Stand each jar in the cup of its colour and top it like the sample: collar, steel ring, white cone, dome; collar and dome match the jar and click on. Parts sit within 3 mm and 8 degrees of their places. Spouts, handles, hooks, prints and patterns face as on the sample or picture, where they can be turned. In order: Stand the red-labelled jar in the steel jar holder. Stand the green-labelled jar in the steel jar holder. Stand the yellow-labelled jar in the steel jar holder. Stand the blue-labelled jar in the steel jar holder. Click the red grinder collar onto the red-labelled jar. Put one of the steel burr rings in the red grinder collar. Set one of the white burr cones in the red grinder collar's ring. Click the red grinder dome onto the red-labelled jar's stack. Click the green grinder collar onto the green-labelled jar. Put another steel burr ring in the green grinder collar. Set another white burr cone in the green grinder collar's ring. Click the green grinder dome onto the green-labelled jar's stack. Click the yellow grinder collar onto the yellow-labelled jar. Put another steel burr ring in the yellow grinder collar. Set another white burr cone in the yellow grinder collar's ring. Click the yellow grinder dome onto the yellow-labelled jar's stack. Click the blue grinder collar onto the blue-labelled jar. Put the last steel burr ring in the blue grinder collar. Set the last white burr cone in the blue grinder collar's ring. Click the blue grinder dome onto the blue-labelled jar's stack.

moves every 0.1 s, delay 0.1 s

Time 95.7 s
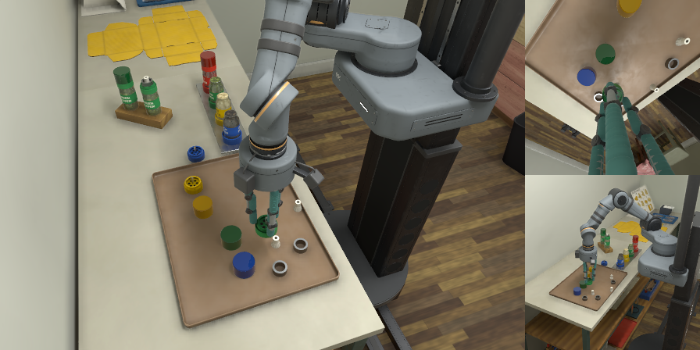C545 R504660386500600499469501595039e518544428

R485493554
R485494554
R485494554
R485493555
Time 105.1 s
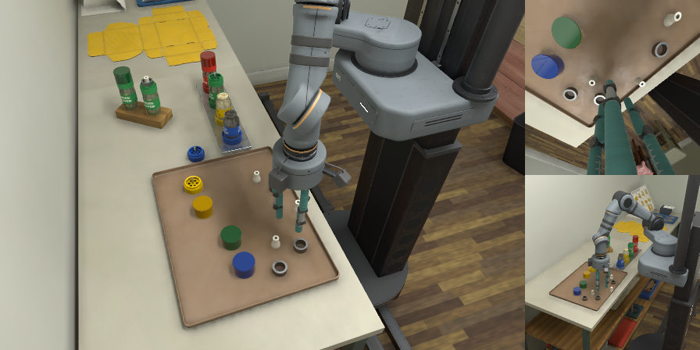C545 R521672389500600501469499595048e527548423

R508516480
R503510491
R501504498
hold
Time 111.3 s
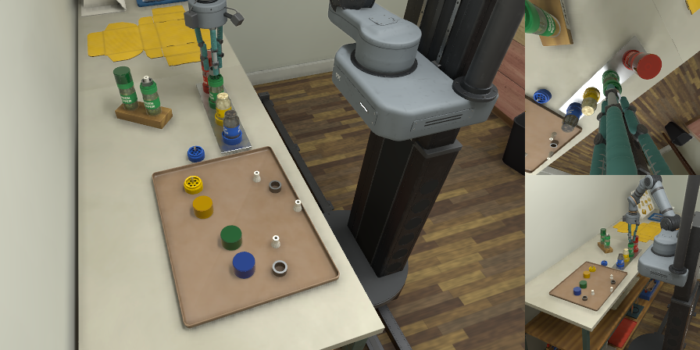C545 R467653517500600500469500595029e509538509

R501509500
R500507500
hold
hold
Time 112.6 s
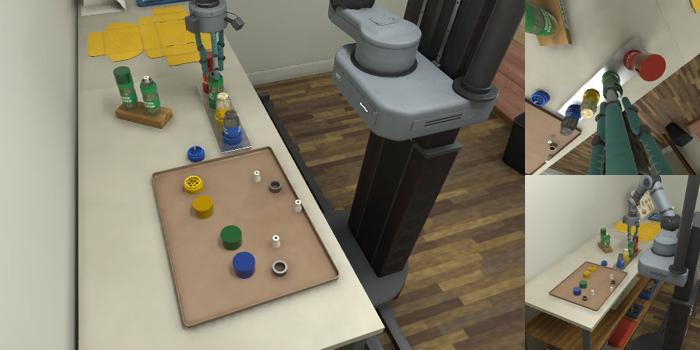C545 R467654517500600500469500595038e508538509

R515481459
R518492451
R520501448
R520507448
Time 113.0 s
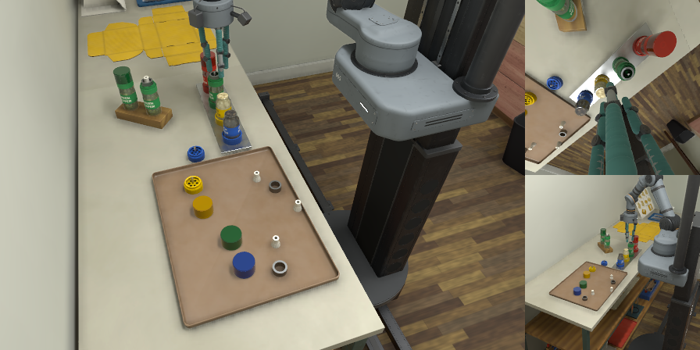C545 R473646502499600500469499595038e515531500

R520510448e503499474
R520512448e501502473
R520513449e498503471
R519514449e497503469
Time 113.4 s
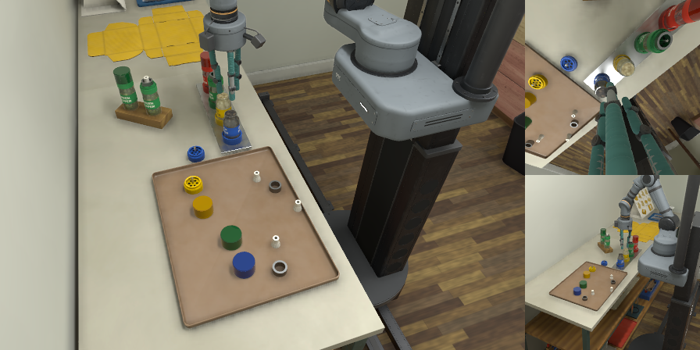C545 R482650479500600501469499595038e517529488

R519516448e497506467
R519518449
R519520450
R518523452
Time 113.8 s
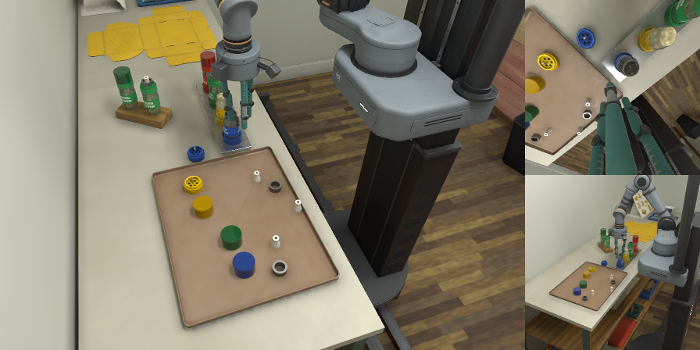C545 R490656457500600501469499595038e516532473

R516527456
R514531462
R510529474
R505524486
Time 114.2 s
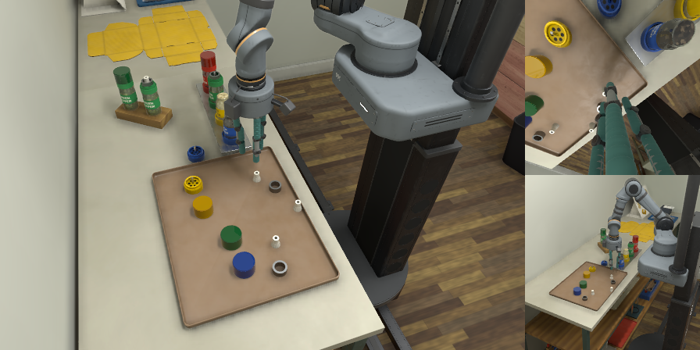C545 R498668438500600501469499595038e513540455

R502515495
R500506499
hold
hold
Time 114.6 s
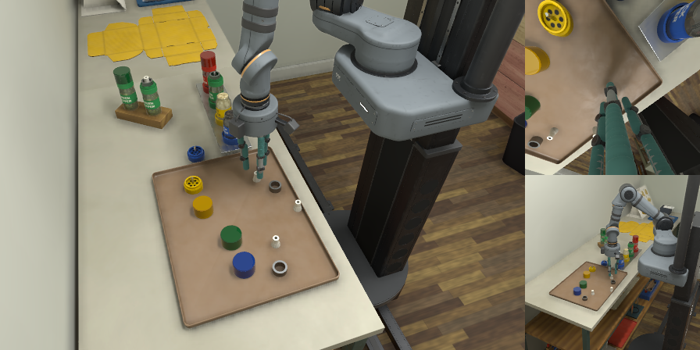C545 R499675435500600501469499595038e511546449

hold
hold
R500505500500500500489
R500509500
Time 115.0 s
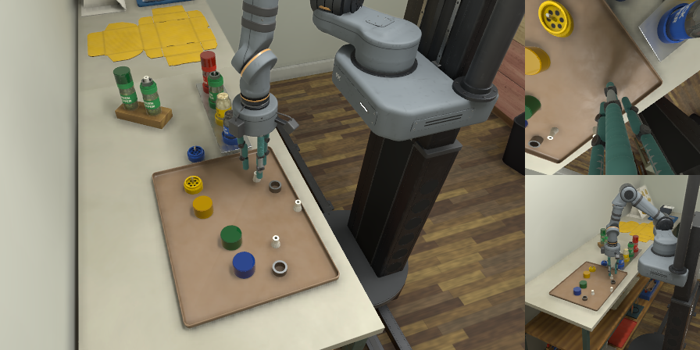C545 R499675435500600500469500595038e511545450

R500511500
R500511500
R500507500
hold
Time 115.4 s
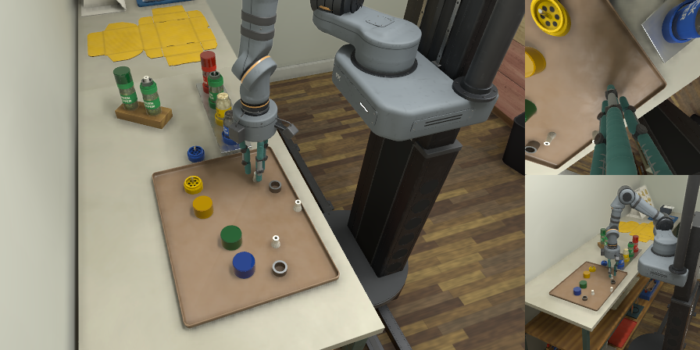C545 R499679435500600500469500595027e510549448

hold
hold
R500500500500500500472
hold
hold
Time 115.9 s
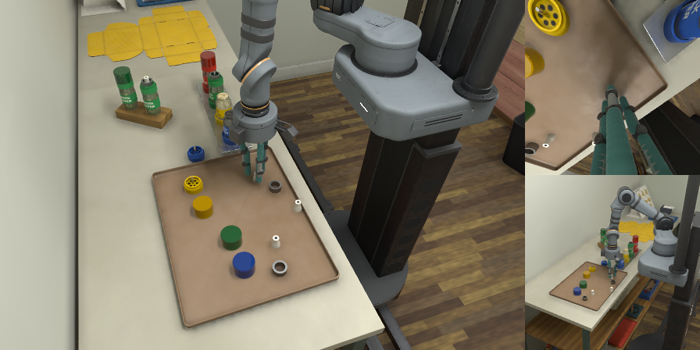C545 R499680435500600500469500595025e509550447

hold
hold
hold
hold
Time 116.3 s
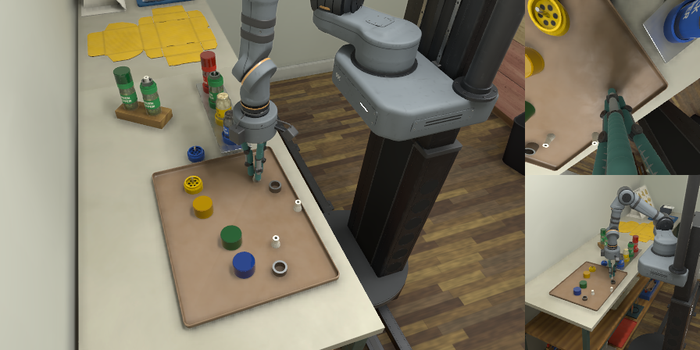C545 R499680435500600500469500595012e509550447

hold
R500496500
R500489500
R499479503
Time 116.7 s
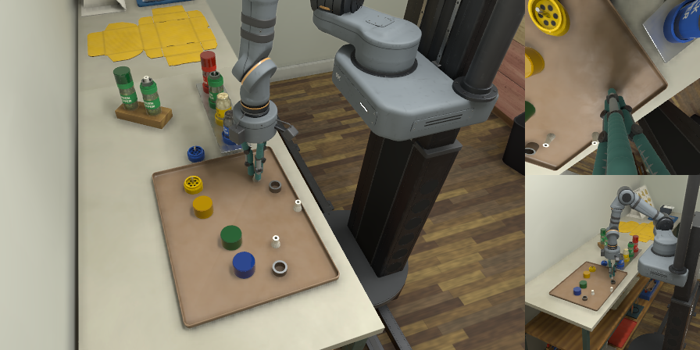C545 R499679435500600500469500595012e510549448

R498470508
R494465517
R490465528
R486468536
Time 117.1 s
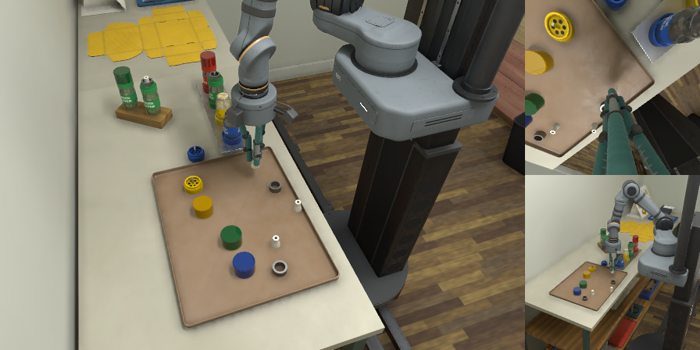C545 R497667438500600500469500595012e513539456

R484473542
R483478545
R482482547
R482486548
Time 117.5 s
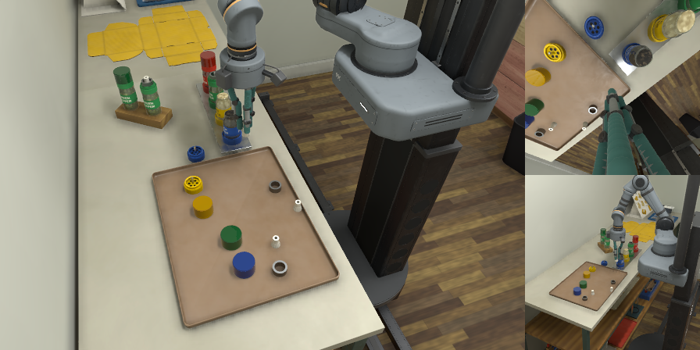C545 R491655455500600499469501595012e516531473

R482488548
R481489549e504500531
R481490549
R482491548
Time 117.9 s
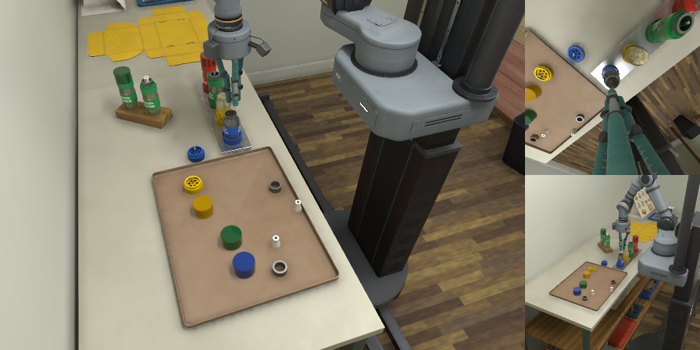C545 R482649478500600499469501595012e517529490

R481492548
R481493549
R481494549
R482496547
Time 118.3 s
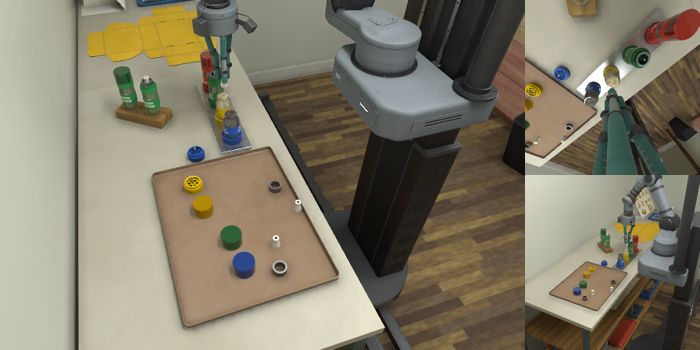C545 R475646496500600499469501595012e516530498

R484500543
R487504533
R492507520
R496507509
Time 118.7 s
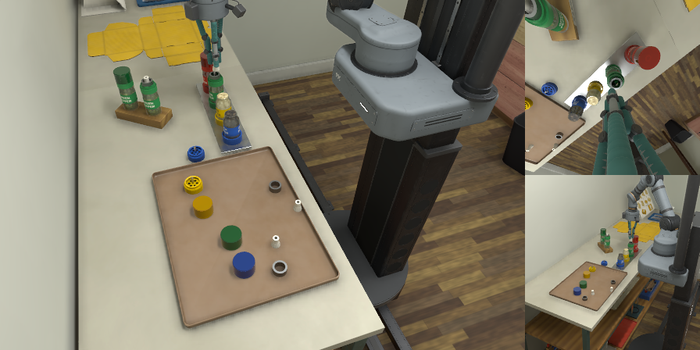C545 R467646516500600499469501595012e511535508

R498503503
hold
R500500500
hold
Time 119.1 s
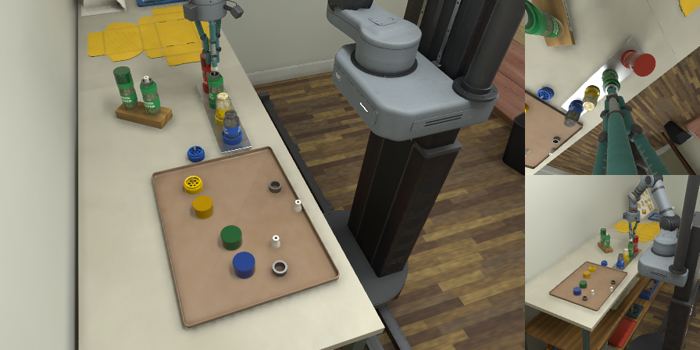C545 R467647517500600500469500595012e511535508

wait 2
R500504499
R500508499
R500510500
R500510500
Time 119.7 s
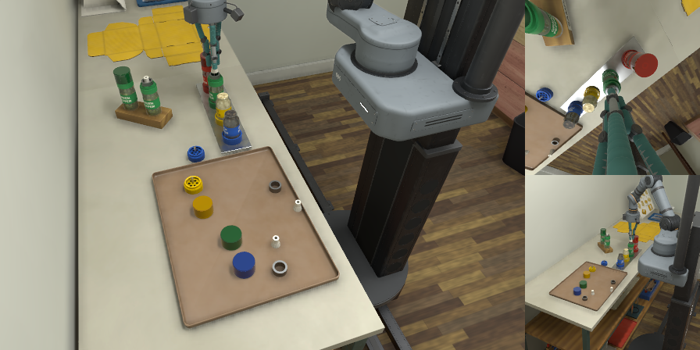C545 R467650517500600500469500595012e510536509

R500511500
R500511500
R500509500
R500507500
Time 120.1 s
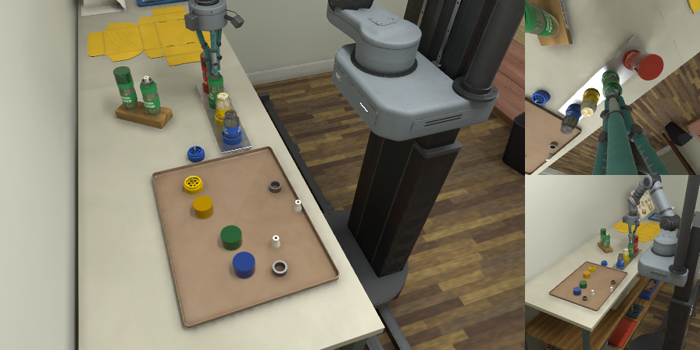C545 R467654517500600500469500595012e508538509

R500504500
hold
hold
R500502500500500499540
R500502500500500500540
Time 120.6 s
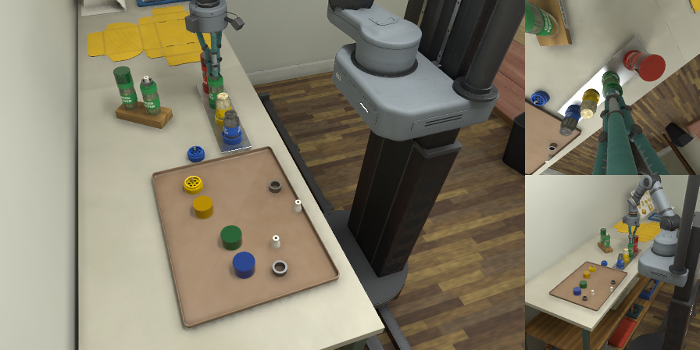C545 R467655517500600500469500595012e507539509

R500502500500500500540
R500502500500500500540
R500502500500500499540
R500502499500500500540
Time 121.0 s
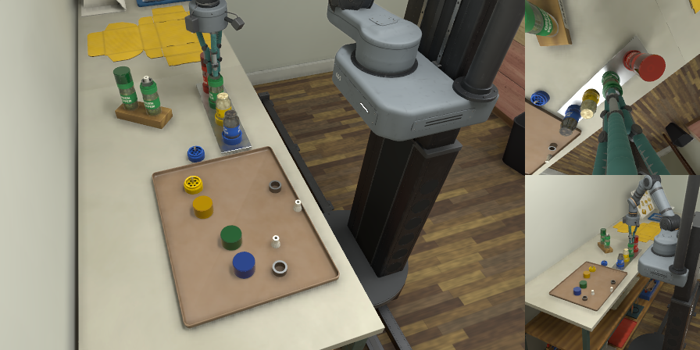C545 R467655517500600500469500595013e507539509

R500501500500500500540
R500501500500500500534
hold
hold
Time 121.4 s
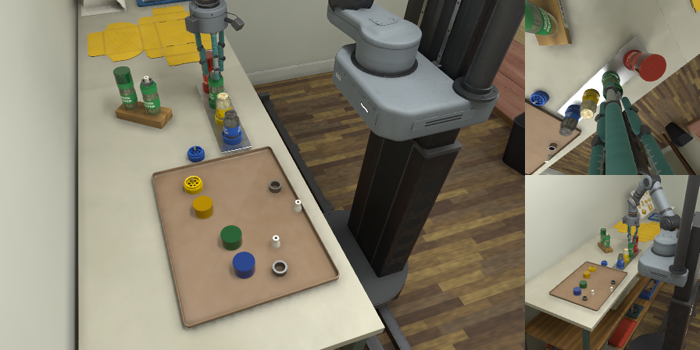C545 R467656517500600500469500595044e507539509

hold
hold
R500494500
R500485499
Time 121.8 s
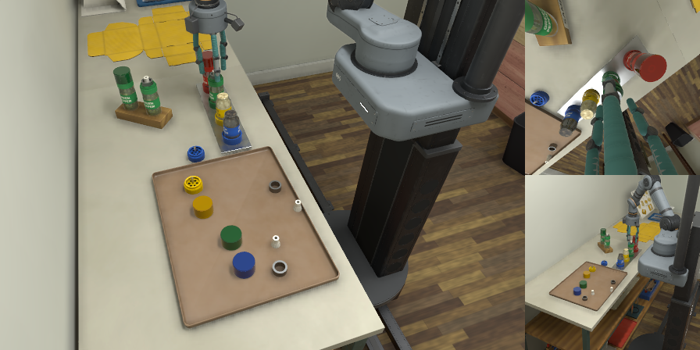C545 R467656517500600500469500595060e507539509

R502479488
R504480471
R506487456e509490477
R507496450
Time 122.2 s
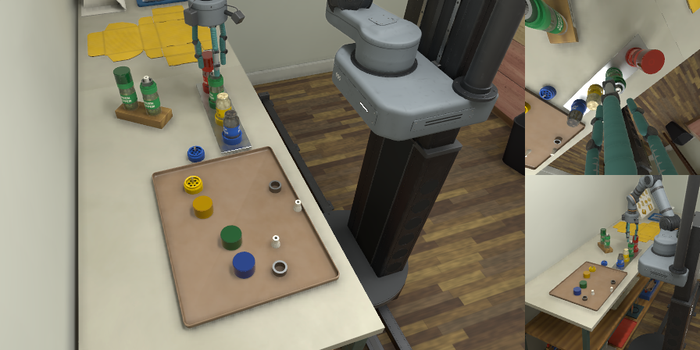C545 R467648511499600500469500595060e511534505

R508502449
R507505448
R506507447
R506508448
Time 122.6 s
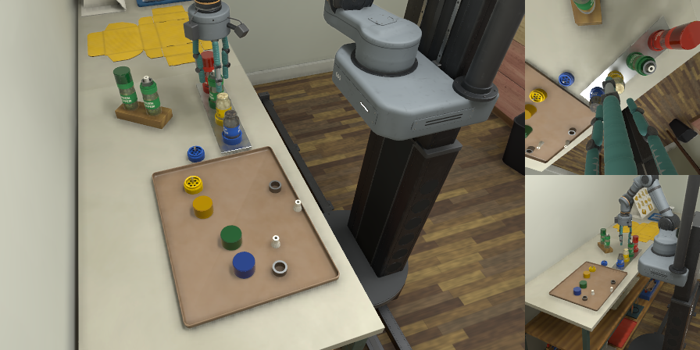C545 R471648489500600501469499595060e512532493

R507509449
R508510449
R507510448
R507510447
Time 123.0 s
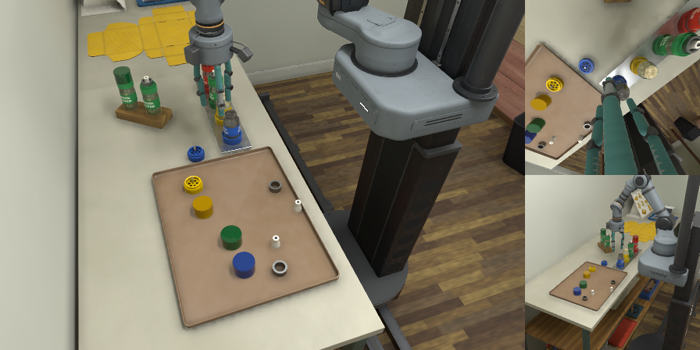C545 R474652467500600501469499595060e509533480

R507510449e496510468
R507510449
R506509449
R506509448
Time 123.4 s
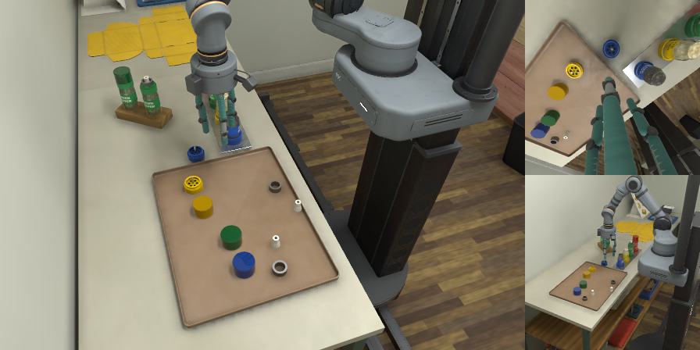C545 R477656445500600501469499595060e507536465

R507510448
R507510449
R507511449
R506511450
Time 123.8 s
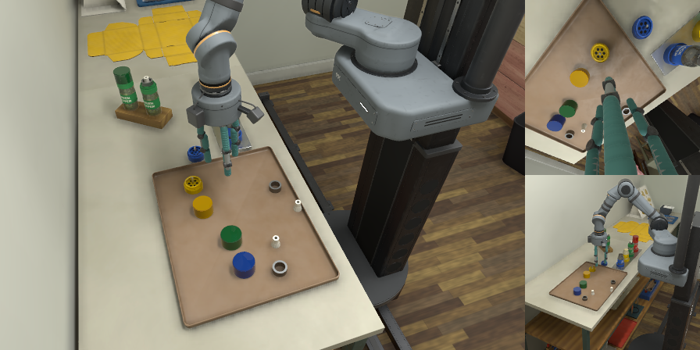C545 R480660422500600501469499595060e506541449

R506512450
R507514450
R506515452
R505516457499500501500e502522471
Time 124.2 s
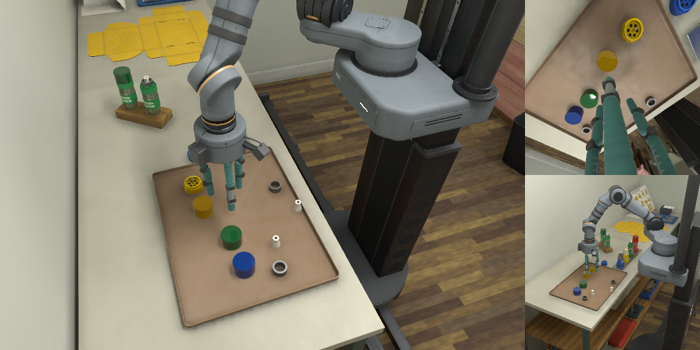C545 R483666400501600501469499595060e505548432

R504516467e502519477
R503514481e500514484
R501510492
R500504497
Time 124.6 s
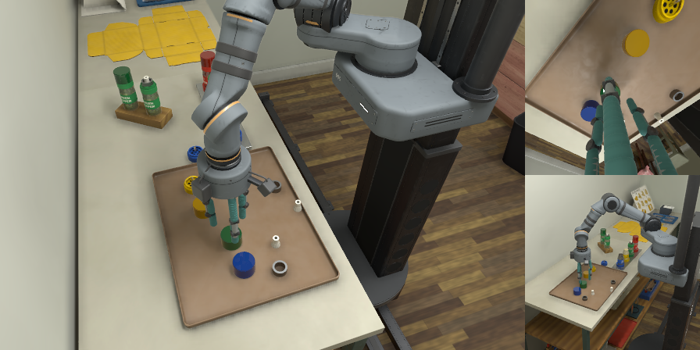C545 R485673386500600501469499595060e505556421

hold
hold
hold
hold
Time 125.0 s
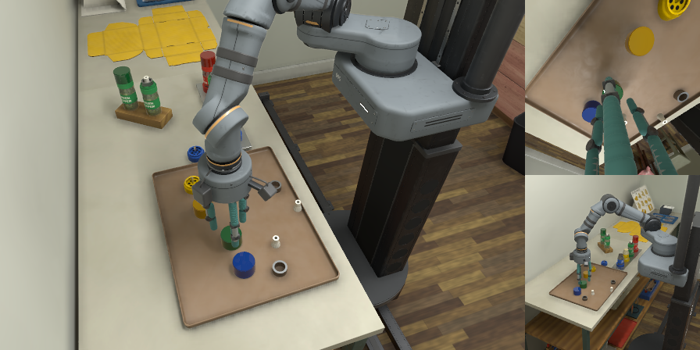C545 R486674385500600500469500595060e505557420

R500504501
R500508501
R500511500
R499511500
R499510500
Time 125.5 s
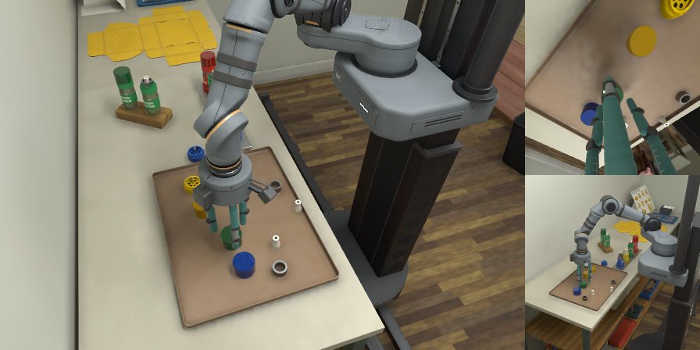C545 R486677385500600500469500595060e505559419

R500508500
hold
hold
R500500500
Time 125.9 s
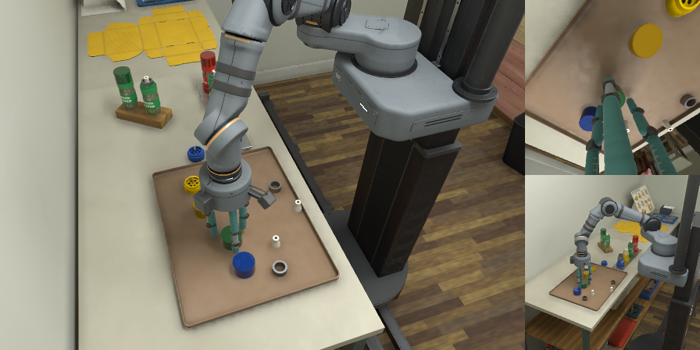C545 R485680385500600500469500595060e504561418

hold
R500500500500500500460
R500500500500500500460
R500500500500500500460
R500500500500500500460
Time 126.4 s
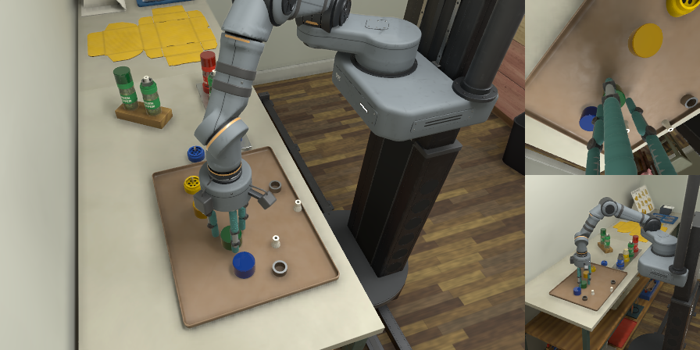C545 R485680385500600500469500595052e504561418

R500500500500500500490
R500500500500500500490
R500499500500500500490
R500493500
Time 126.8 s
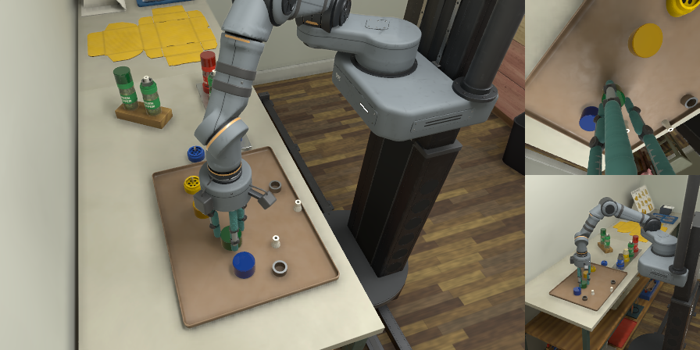C545 R485680385500600500469500595046e504561419

R500484502
R499476512
R497472523
R495473536
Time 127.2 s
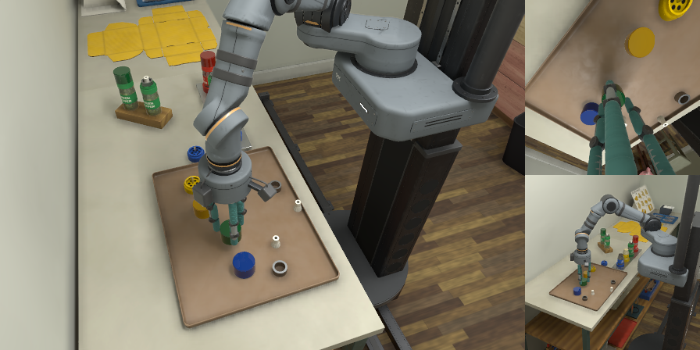C545 R485674387499600500469500595046e505556422

R494477545
R493481550
R493484551
R493486552
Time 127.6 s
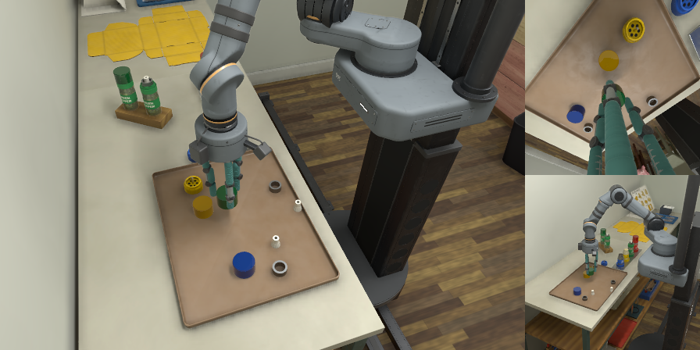C545 R482663405499600499469501595046e506545437

R493488552
R494489553
R493489553
R493490552e505492538
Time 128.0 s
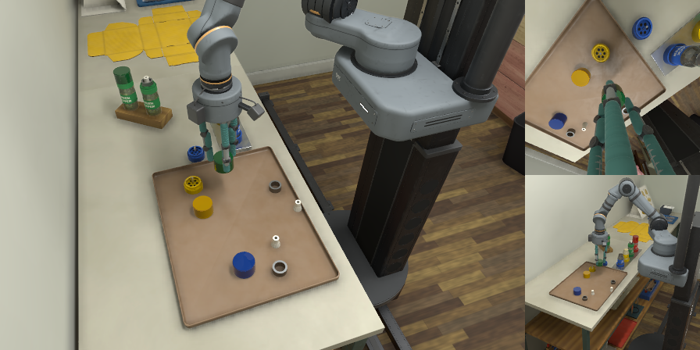C545 R479657431499600499469501595046e507537458

R493490552
R493489553
R493490553
R493490553
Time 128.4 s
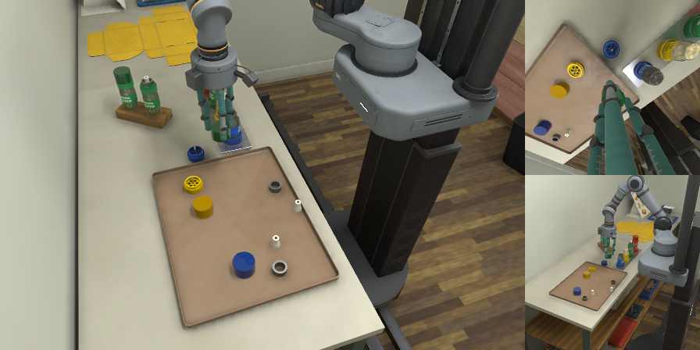C545 R476653451499600499469501595046e509534471

R493489553
R493489553
R493490552
R493491553
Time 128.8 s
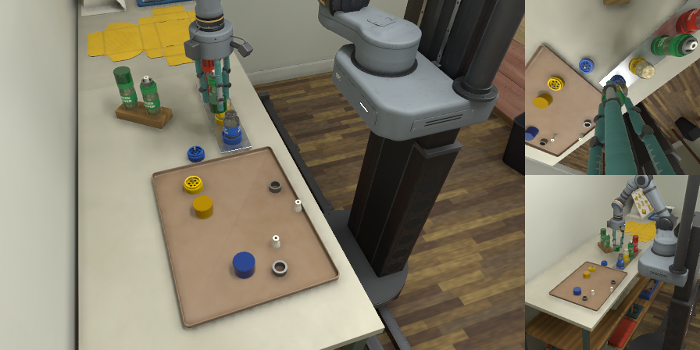C545 R473648474499600499469501595046e512531485

R492491553
R493492553
R493494553501500499500
R493497550
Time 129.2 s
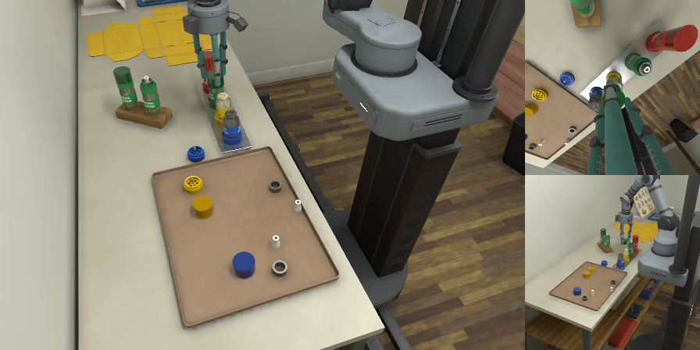C545 R470645497500600499469501595046e513531498

R494501543
R496505531
R498508518
R498506507
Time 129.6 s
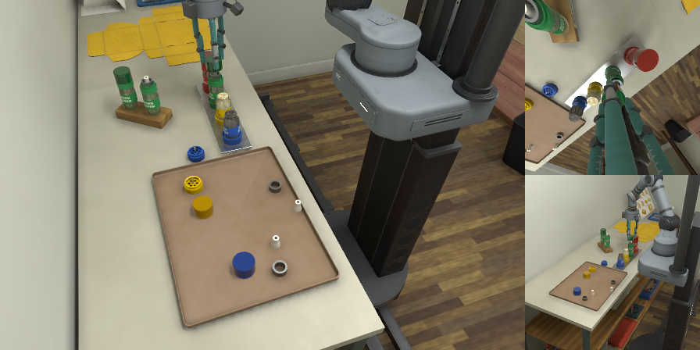C545 R467645515501600499469501595046e512534507

hold
hold
hold
hold
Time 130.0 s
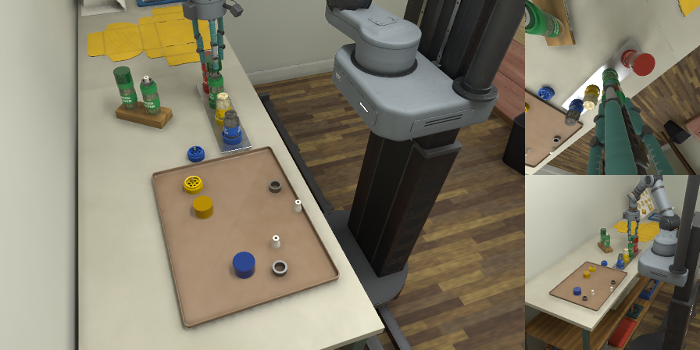C545 R467646517500600500469500595046e511535508

R500503500
R500507501e500505503
R500510501
R500511501
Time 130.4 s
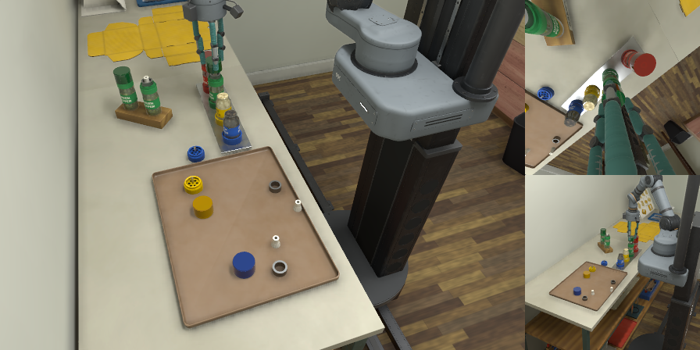C545 R466648517500600500469500595046e510536509

R500512500
R500512499
R500510499
R500508500
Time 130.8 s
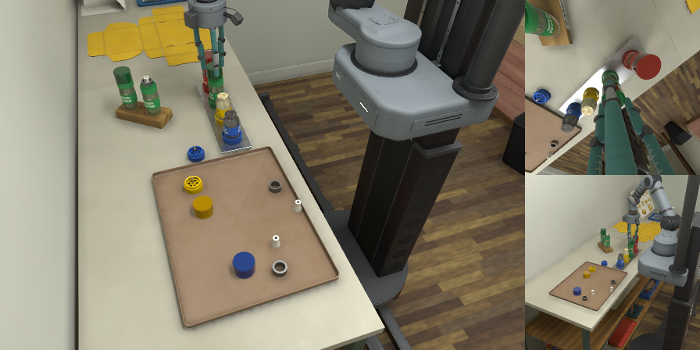C545 R466653517500600500469500595046e508538509

R500508500
R500509500
R500510500
R500513499
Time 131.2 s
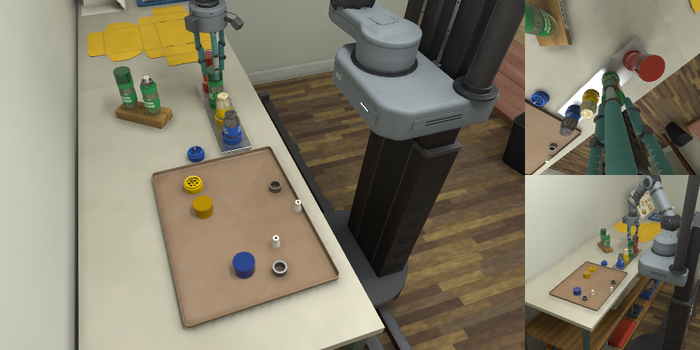C545 R466655517500600500469500595046e507539510

R500514500
hold
R500506499
R500498499
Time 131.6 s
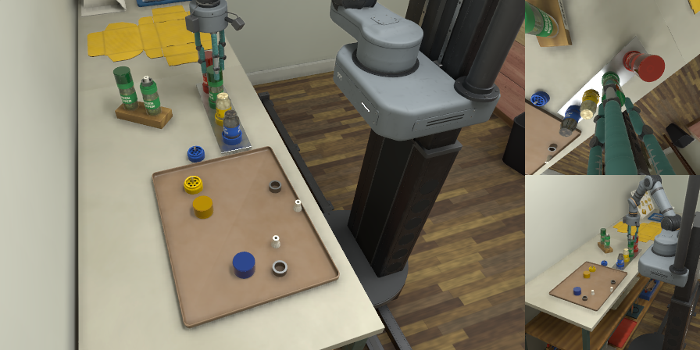C545 R466655517499600500469499595046e507540510

R501494499500500499500
R500492500
hold
hold
